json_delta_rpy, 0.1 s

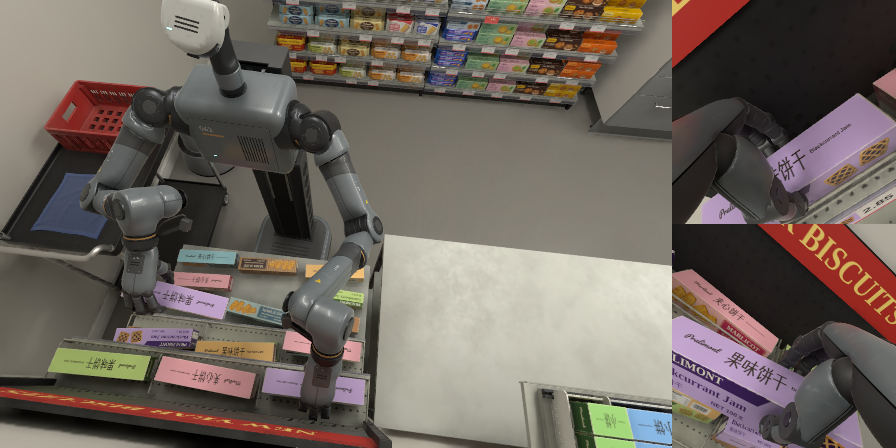R 543 -54 506, 13 1 -99, 99 5 13, 47, tips 18 16 123, 27 80 125, 6 79 125, -15 79 121. L 671 322 446, 5 -5 -100, -100 -3 -5, 46, tips 17 -15 124, 26 -77 125, 6 -77 124, -15 -77 121. Base. Camera 662 366 1254, -44 -7 -89, -18 98 1

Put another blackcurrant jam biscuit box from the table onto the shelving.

{"right": {"grip": 0.33}, "left": {"position": {"x": -1.5, "y": -0.1, "z": -3.8}, "rotation": {"roll": -0.2, "pitch": 1.4, "yaw": 0.0}, "grip": 0.32}}
